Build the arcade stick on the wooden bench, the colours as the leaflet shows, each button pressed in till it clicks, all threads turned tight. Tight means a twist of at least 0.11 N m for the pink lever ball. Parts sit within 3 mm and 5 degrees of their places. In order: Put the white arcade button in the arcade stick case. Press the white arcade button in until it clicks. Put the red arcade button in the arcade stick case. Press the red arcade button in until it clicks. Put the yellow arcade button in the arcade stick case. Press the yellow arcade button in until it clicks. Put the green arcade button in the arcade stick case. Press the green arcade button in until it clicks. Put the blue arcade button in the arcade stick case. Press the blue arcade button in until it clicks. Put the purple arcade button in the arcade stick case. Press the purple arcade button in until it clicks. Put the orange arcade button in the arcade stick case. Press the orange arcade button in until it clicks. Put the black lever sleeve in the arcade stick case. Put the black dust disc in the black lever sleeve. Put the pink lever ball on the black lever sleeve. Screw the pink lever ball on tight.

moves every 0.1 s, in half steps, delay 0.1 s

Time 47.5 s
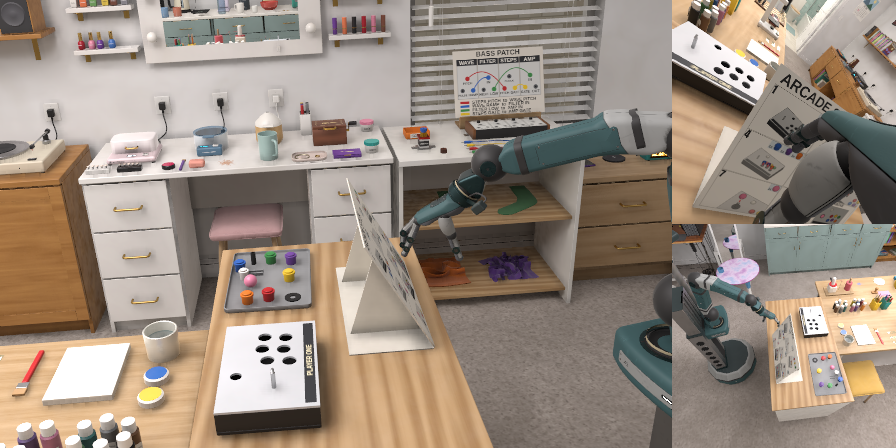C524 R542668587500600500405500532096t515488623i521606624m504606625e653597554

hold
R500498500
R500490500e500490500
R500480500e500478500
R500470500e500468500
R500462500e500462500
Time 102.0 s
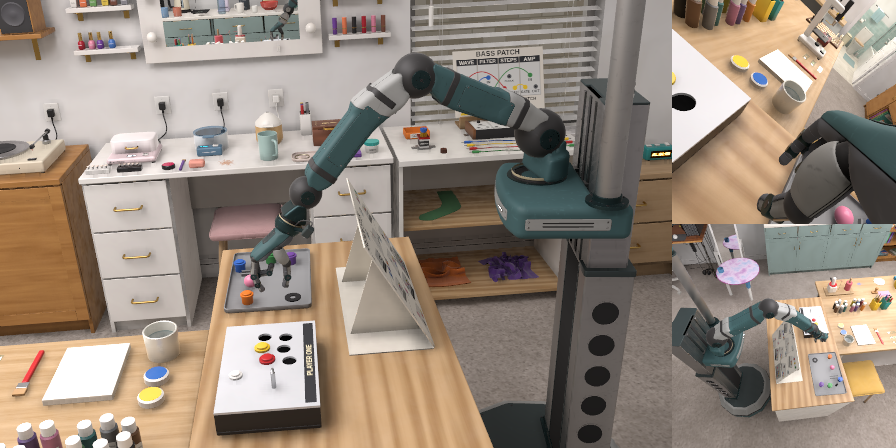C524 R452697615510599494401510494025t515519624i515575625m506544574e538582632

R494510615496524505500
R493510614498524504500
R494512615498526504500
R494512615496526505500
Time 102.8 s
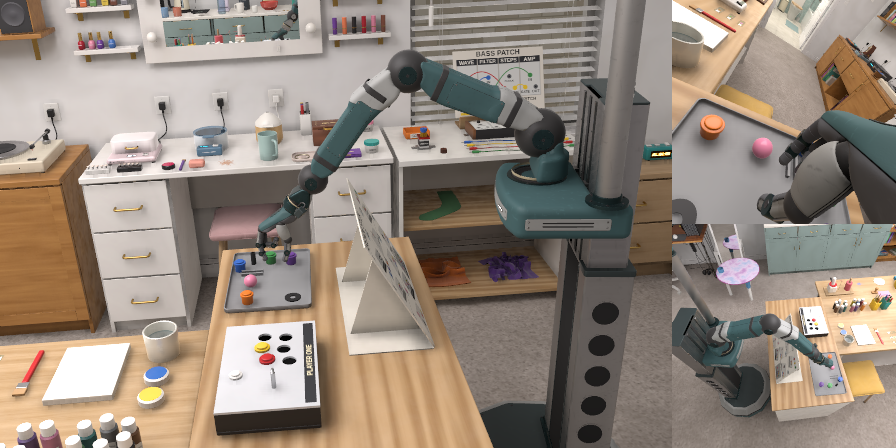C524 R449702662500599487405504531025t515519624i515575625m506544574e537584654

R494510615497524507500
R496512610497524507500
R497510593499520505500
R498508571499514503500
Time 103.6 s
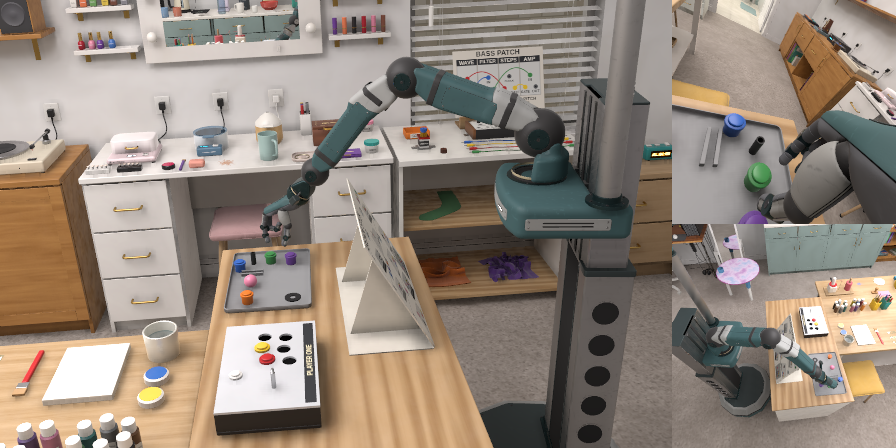C524 R447705691492599485414500551025t515519624i515575625m506544574e537591669

R490522499
R479544496
R476550495
R482540497501498502500
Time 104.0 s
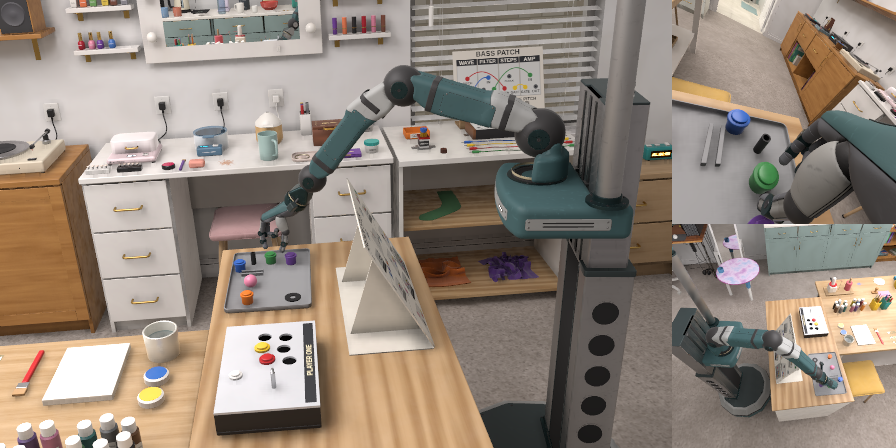C524 R445710691492599485414501550025t515519624i515575625m506544574e535596669

R492522498
R497508499
hold
hold
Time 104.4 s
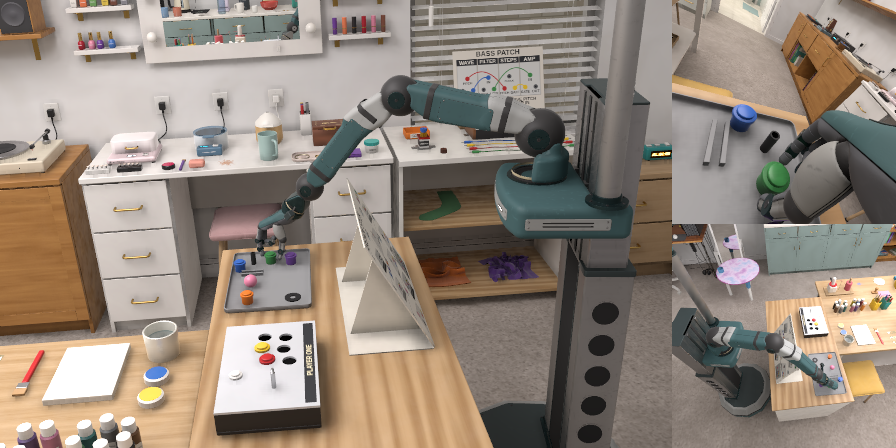C524 R443715691492599485413500550025t515519624i515575625m506544574e533601669

Rt500505500i500494500
Rt500501500i500498500
Rt501505499i501494499m500500499
Rt500503500i500495500m500500501
Rm500500501
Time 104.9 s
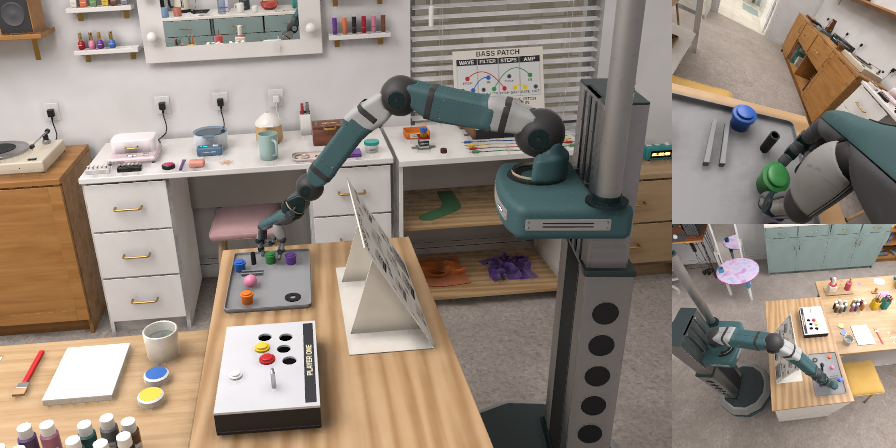C524 R443715691491599485413500550021t515522624i515571625m506544574e533601669

Rt500499500i500501500
Rt501503499i501497499m500500498
Rt501505499i501495499m500500497
Rt500507499i500494499m500500497
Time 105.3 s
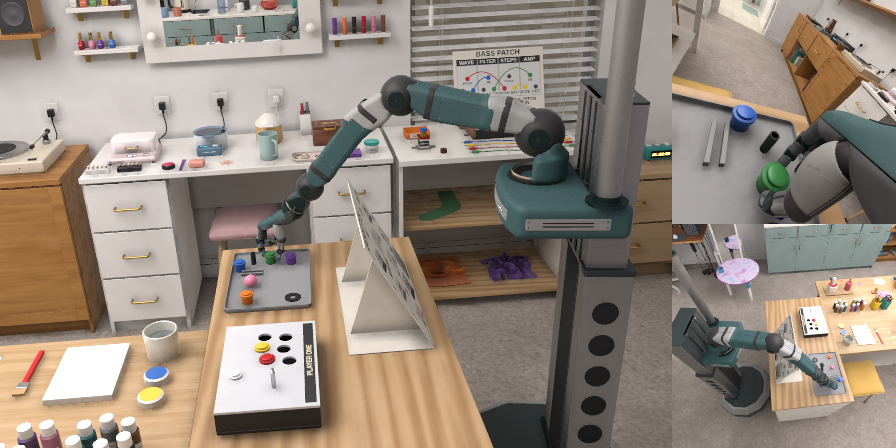C524 R443715691491599485413500550019t515523624i515570625m506544574e533601669

Ri500494499m500500497
R500498500m500500497
R500488500t500507499i501493499m500500497
R500476500m500500497
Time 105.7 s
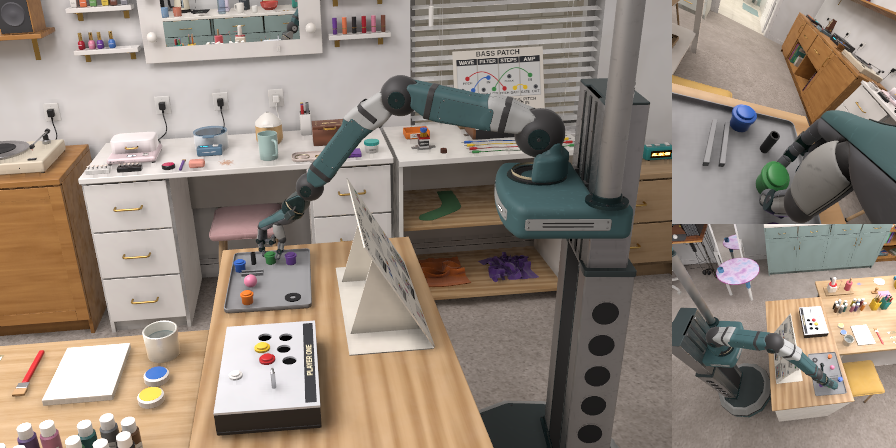C524 R443715691491599485413500550017t515524624i515569625m506544570e533601669

R500462500m500500497
R500454500m500500497
R500456500
R500466500m500500497
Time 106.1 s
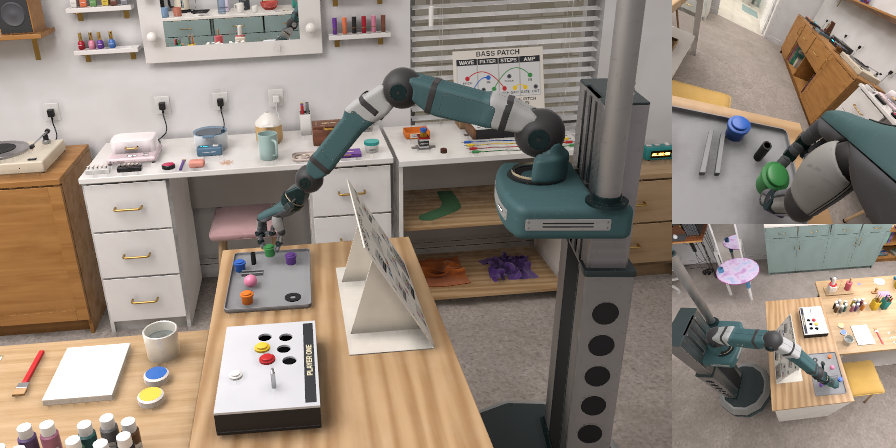C524 R442708691491599485413500550017t515524624i515569625m507544566e535596669

R500480500
hold
Rt501507499m500501499
hold
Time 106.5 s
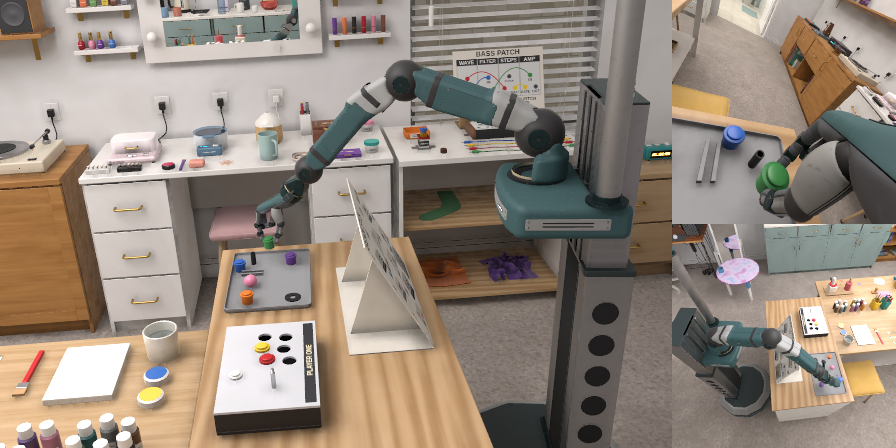C524 R443703691491599485413500550017t515524624i515569625m507544563e536592668

R501500495
R502496468500496500500
R503492438500492500500
R504490414500486500500
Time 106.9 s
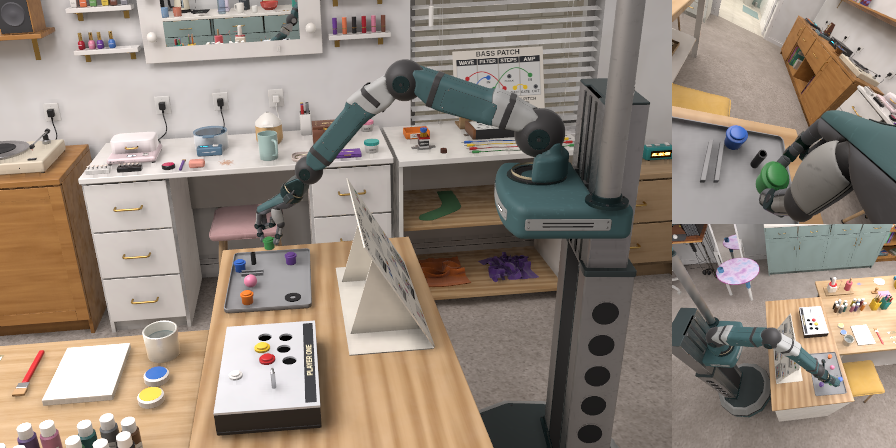C524 R443703688491598485413500549017t515524624i515569625m507545563e536591667

R508490400500484500500
R506488394500482500500
R505488392499482498500
R505488392499482498500
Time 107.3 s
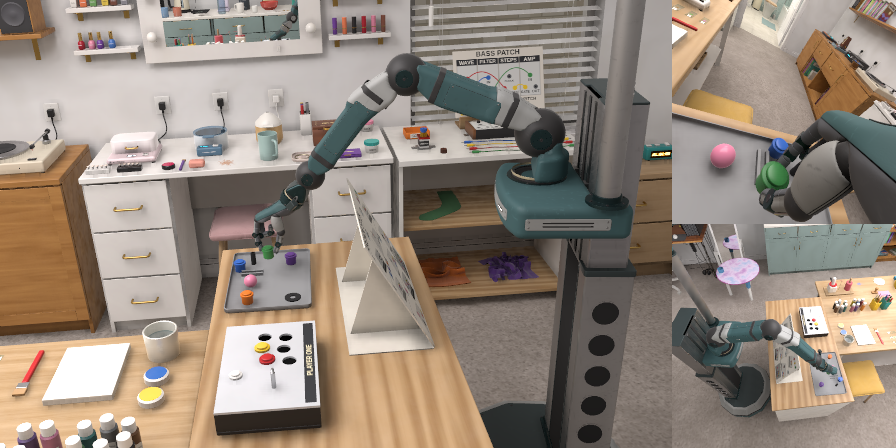C524 R444701669493599484408499539017t515524624i515569625m507545563e536586658

R505488392500482500500
R506488389500482500500
R506486389498482501500
R507488391499482498500
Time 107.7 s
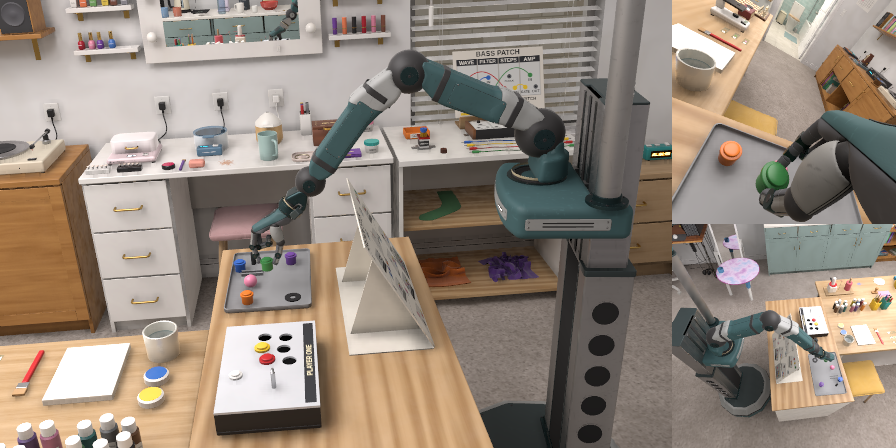C524 R445698646495599484403500526017t515524624i515569625m507545563e537583648

R505488392499482498500
R504488390498482501500
R506488389498482501500
R507488391500482500500
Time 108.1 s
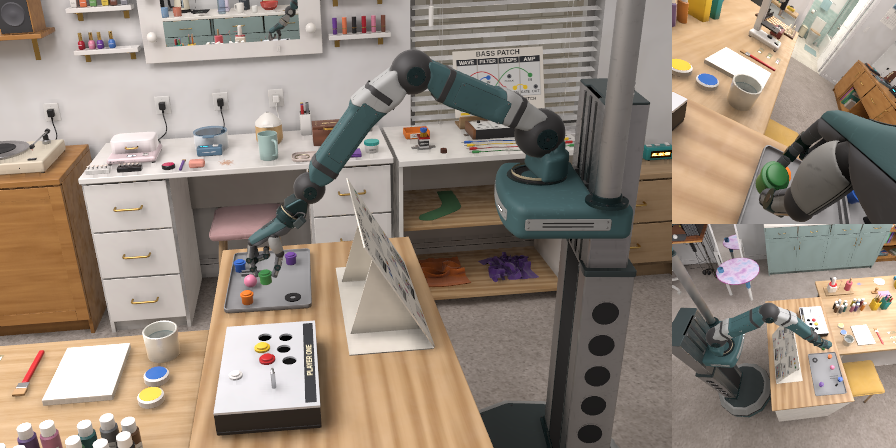C524 R446696624498599483401500513017t515524624i515569625m507545563e538581638

R507488391499482498500
R507488391500482500500
R507488391500482500500
R507490391498484501500
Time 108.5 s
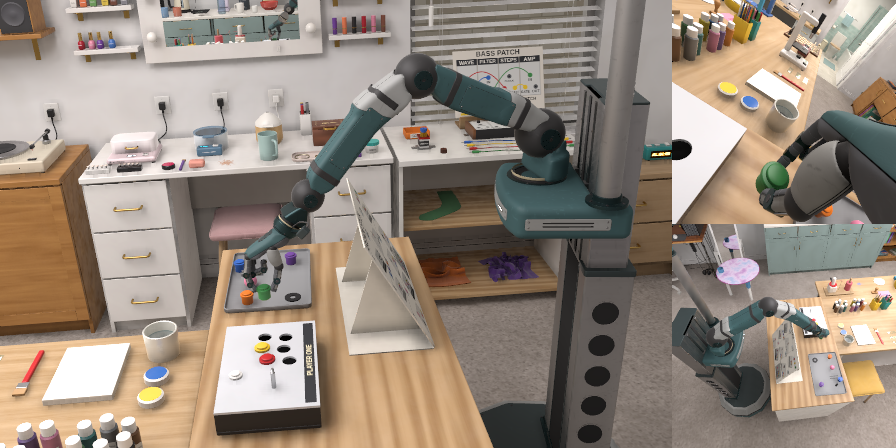C524 R448693601500599483400500500017t515524624i515569625m507545563e539581628

R508496393498484501500
R507514407500486500500
R505530430500490500500
R502534461500494500500
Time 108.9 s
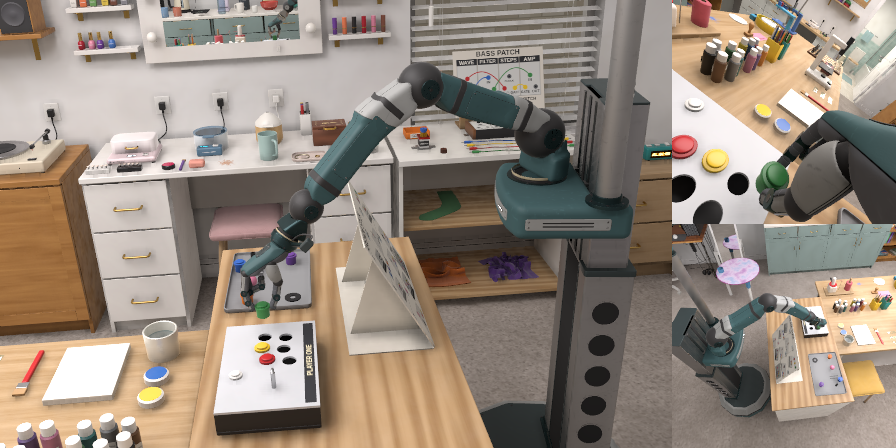C524 R449693580502599483401500488017t515524624i515569625m507545563e540585619

R501528486
R502518496
R502512499
hold
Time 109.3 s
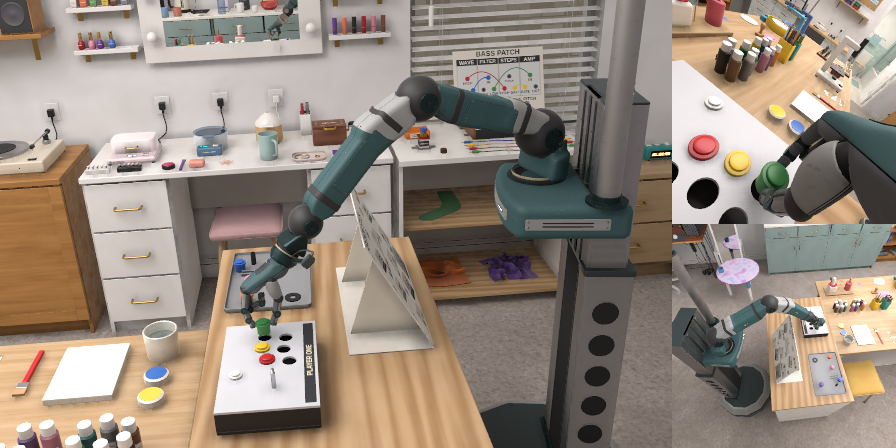C524 R449699575503599483401500485017t515524624i515569625m507545563e538590616

R500502500
hold
hold
R501504502
R501508502
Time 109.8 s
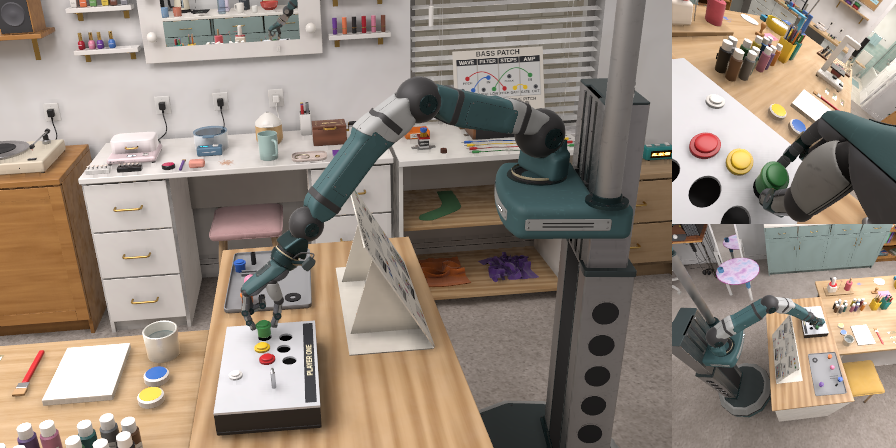C524 R450700575503599483401500485017t515524624i515569625m507545563e538591616

R499508503
R498508501
R501510502
R503512501
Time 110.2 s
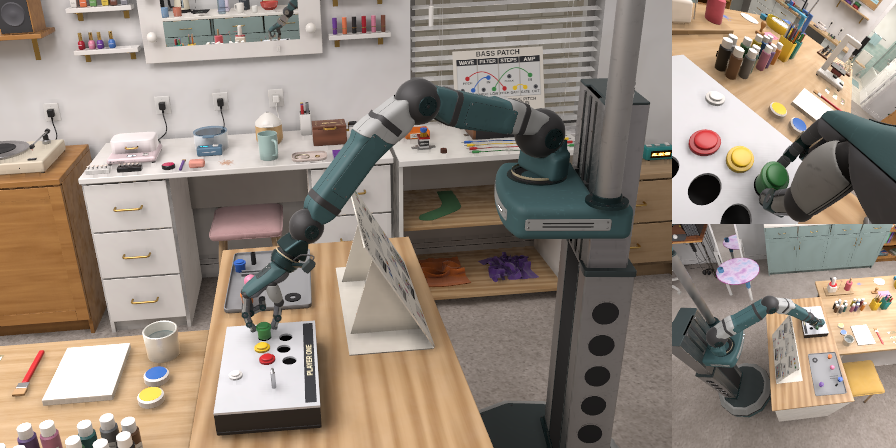C524 R449702575503599483401500485017t515524624i515569625m507545563e538592616

R500508500
hold
R500500500
hold
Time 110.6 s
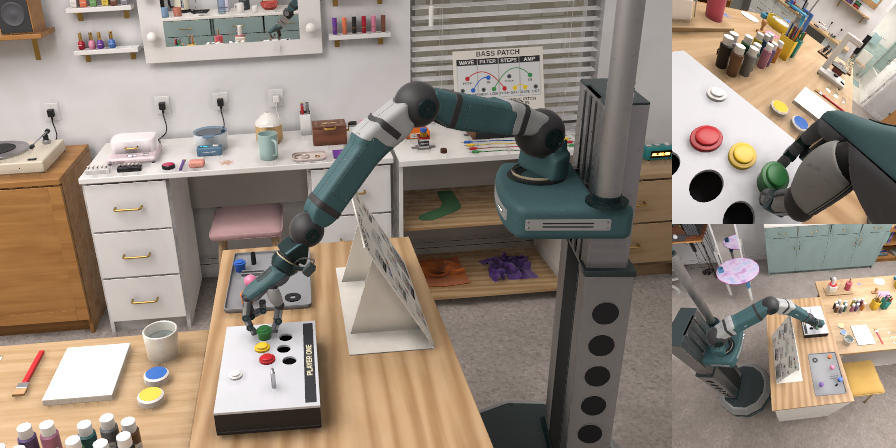C524 R450704575503599483401500485017t515524624i515569625m507545563e537593616

hold
R500502500
R500504500
R500506500
R500506500t500505499i501494499
Rt500502500i500498500
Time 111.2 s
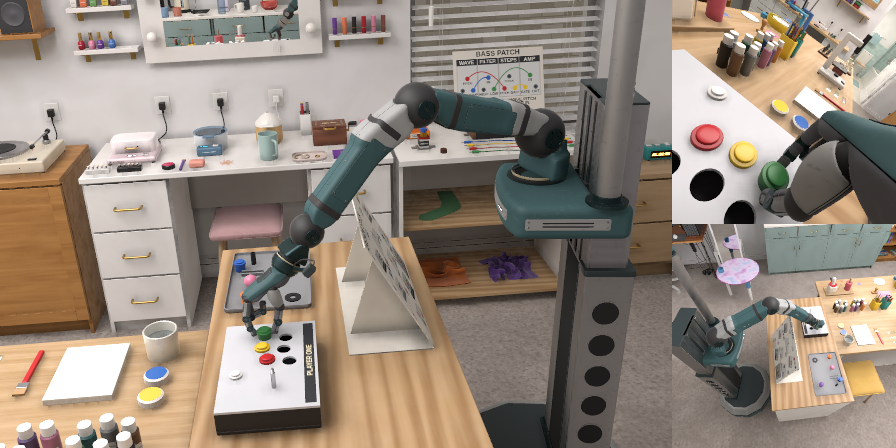C524 R450704575503599483401500485017t515524624i515569625m507545563e537594616

Rt500499500i500501500
Rt500497500i500503500
Rt500496500i500504500
hold
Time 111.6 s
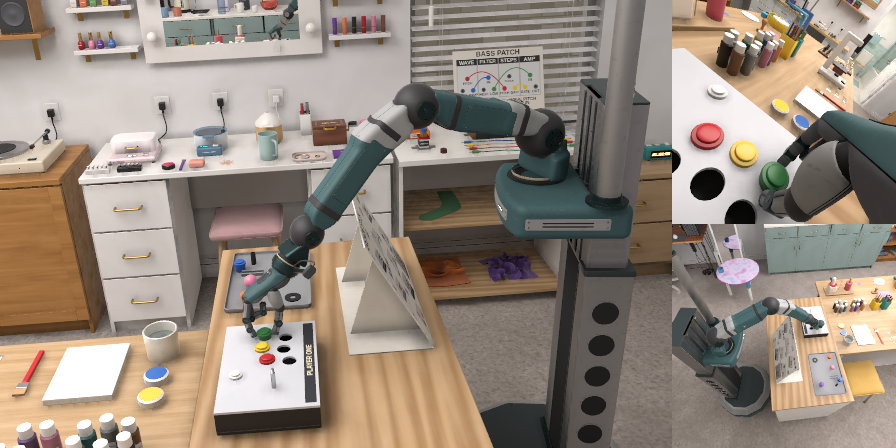C524 R450705575503599483401500485020t515523624i515570626m507545563e537594616

Rm500499504
Rm500498507
R501498502m500499509
R505484501501500497500
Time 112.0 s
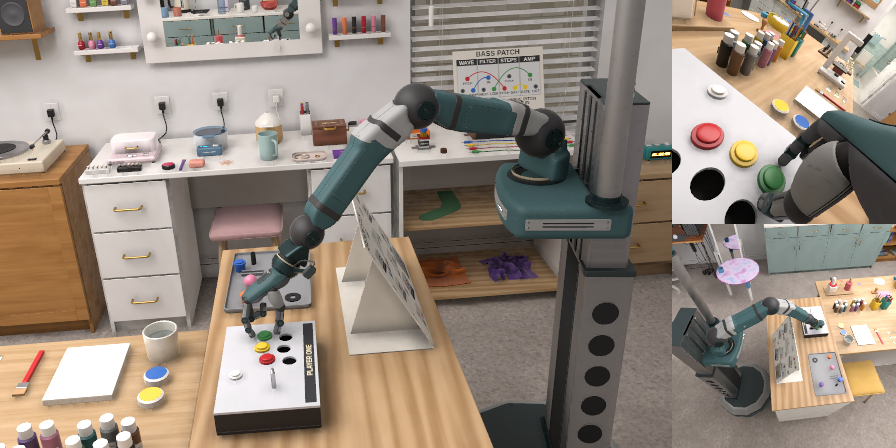C524 R450705575503599483401500485024t515520624i515573626m507543566e537594616

R512472500502502492500m500501504
R523474500507502480500m500500502
R533486501509502472500m500500502
R523498500507502480500
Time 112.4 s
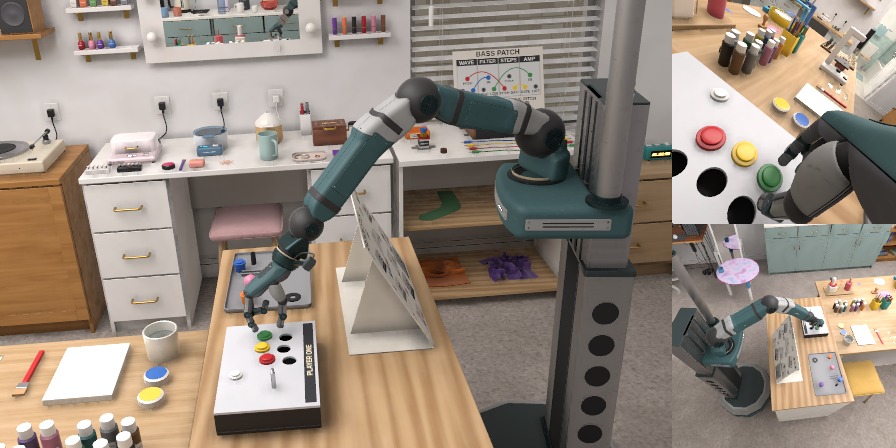C524 R453701575510598485401507486024t515520624i515574626m507543573e538591616

R510506501
R503514501501500497500
R500518500
R500518500
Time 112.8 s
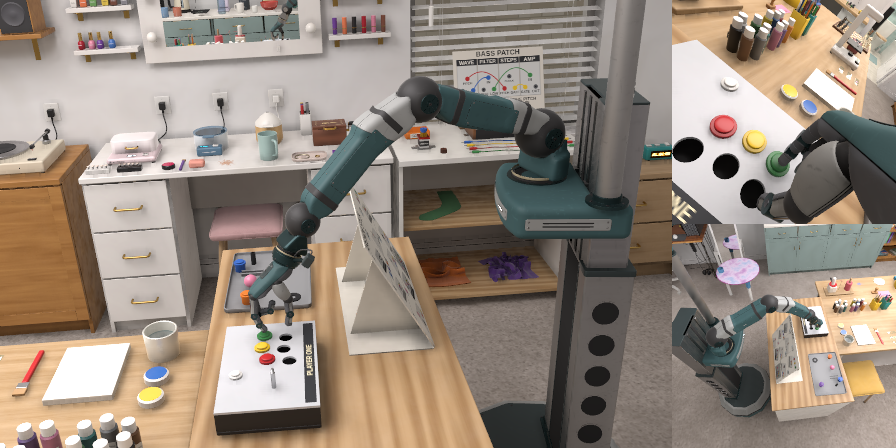C524 R456701576518597487402517487024t515520624i515573626m507543574e538591615

R503522501i500502500
R504522500i500503500
hold
Ri499505501
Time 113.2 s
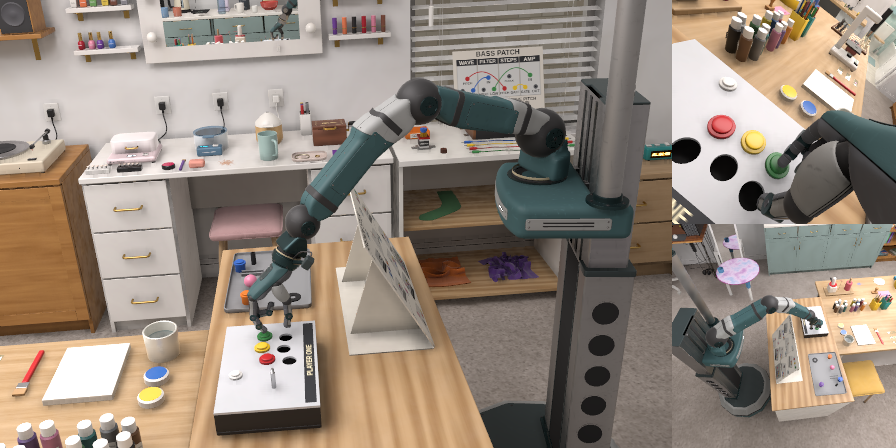C524 R455702576517598487402515487022t515520624i516570624m507543574e538592615

Ri499506501
R505514501t500498500i499509501
R503490510i499510502
R498464524501504497500t500498500i499511502
R485452553500510500500i499506501
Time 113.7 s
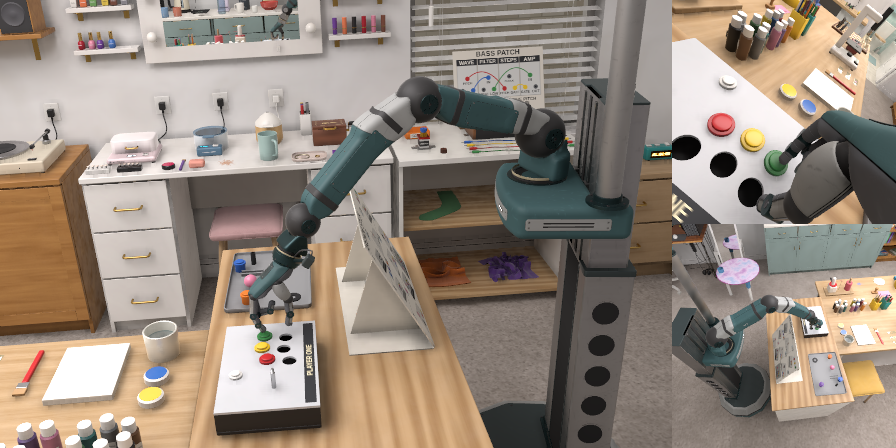C524 R456701577518598488402516488028t515518624i515578626m507543574e538591616

R479460582499514503500i500498499
R475484599499516503500i500495499
R471504604500516504500
R470512606500518504500
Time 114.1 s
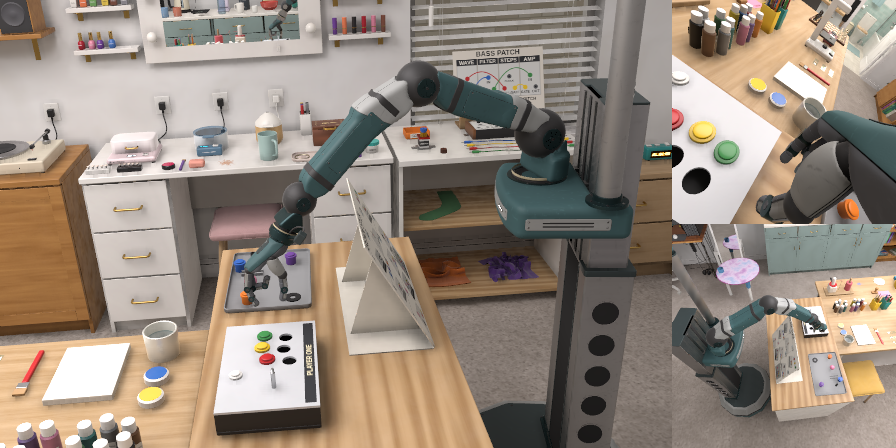C524 R451694594514598485401514498028t515518624i515578625m507543574e539584623

R473512607499518505500
R473512607499518505500
R471514608500518504500
R470514606500516504500
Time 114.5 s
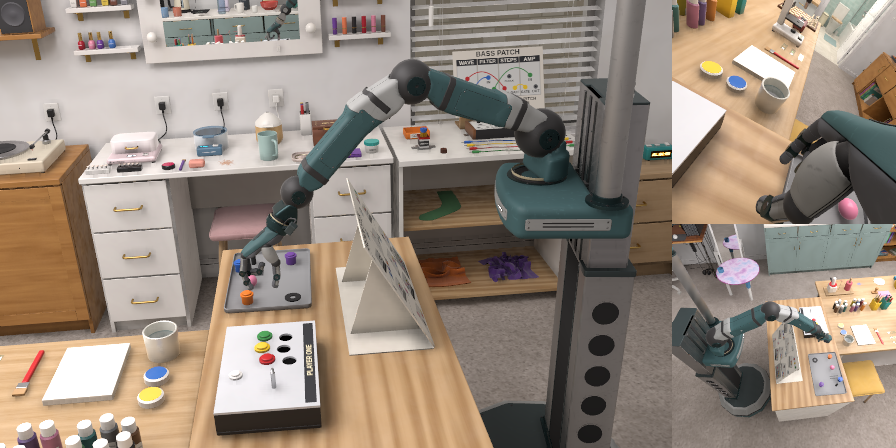C524 R445697616509598483401511511028t515517624i515577625m507543574e536585633

R471512608500516504500
R473512607501516506500
R473514607501516506500
R473512607500516504500
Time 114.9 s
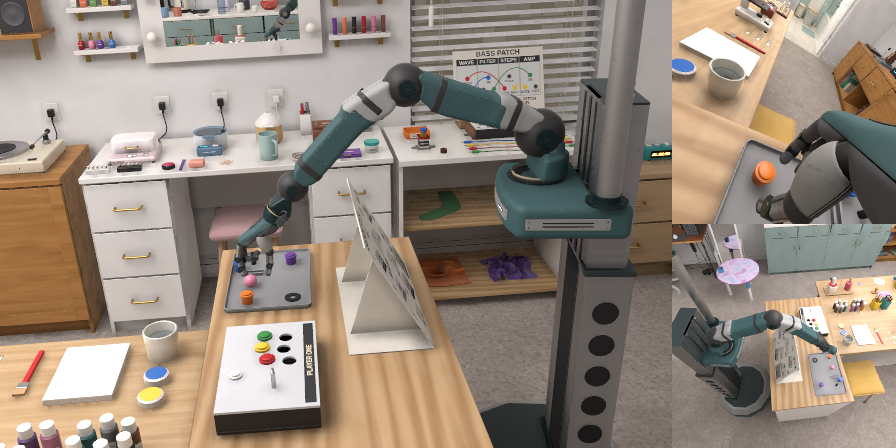C524 R439700638503598483403507523028t515517624i515577625m507543574e534589643

R473512607500516504500
R473512607501516506500
R473514607501516506500
R472512605501514506500
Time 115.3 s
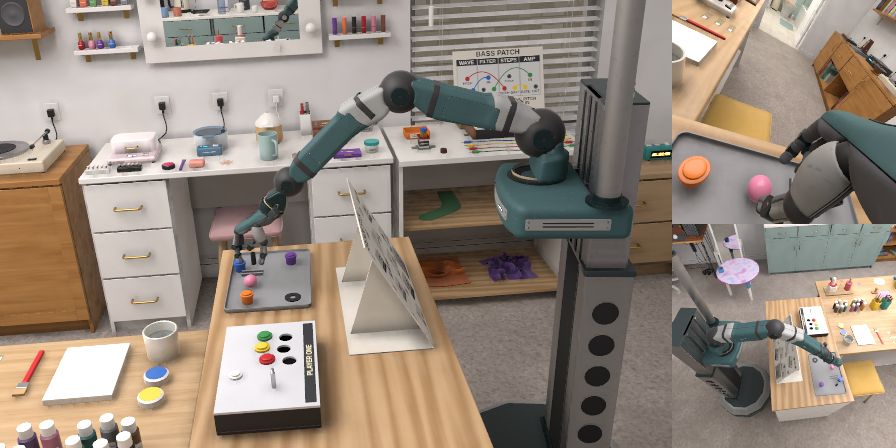C524 R433703660498598483406504534028t515517624i515577625m507543574e532595653

R474512601501514506500
R479510585502512503500
R483508566502508503500
R492504537
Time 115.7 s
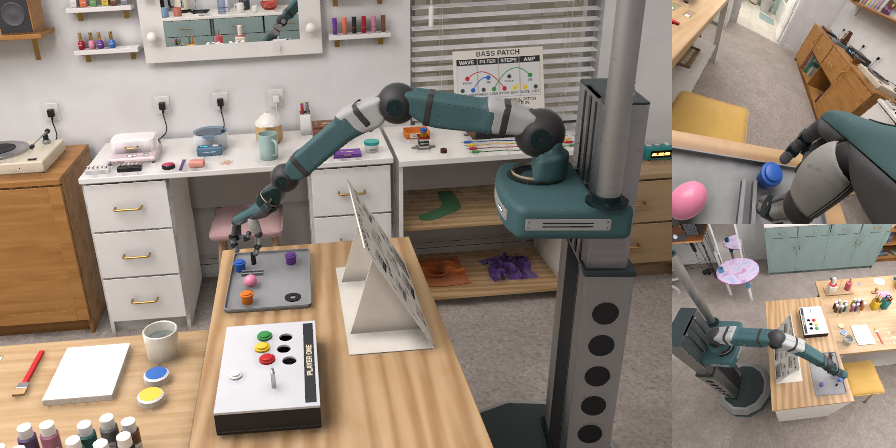C524 R428705677494598484409501542028t515517624i515577625m507543574e531604662

R499502514501502502500
R499498503
hold
R498504501
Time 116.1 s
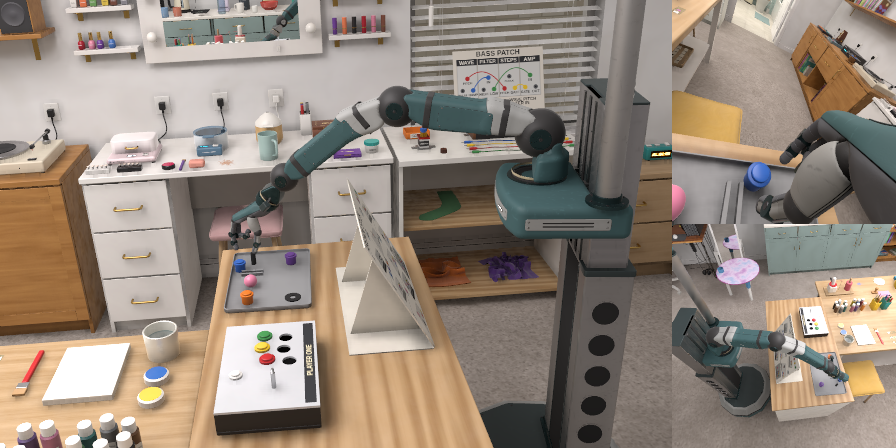C524 R427705682493599484410500544028t515517624i515577625m507543574e531607664

R489522497
R480542493500498500500
R479550492
R483542494
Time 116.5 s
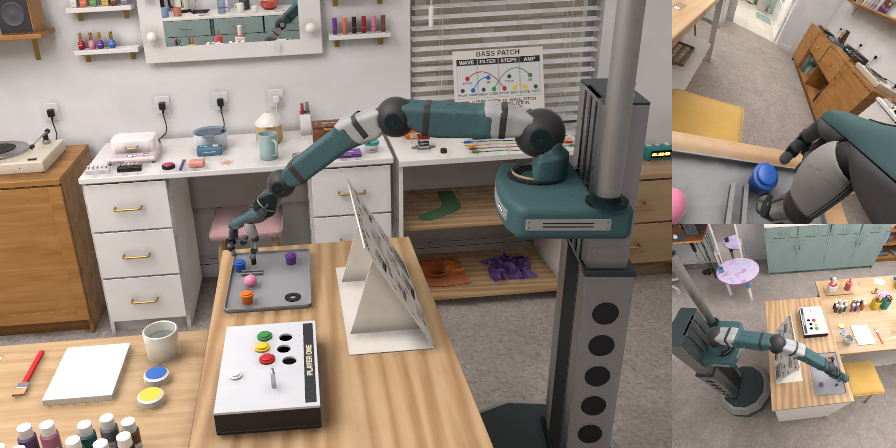C524 R424711681493599484410500543028t515517624i515577625m507543574e530613664

R490522499
hold
R500500500
hold
